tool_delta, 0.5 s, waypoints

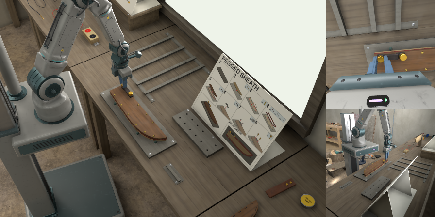R -197 1323 1326, 0 100 1, 54 1 -84, 18. Base. Camera 2190, -1 75 66, 100 1 0

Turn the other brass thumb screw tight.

R499500501500500628482 B500500500
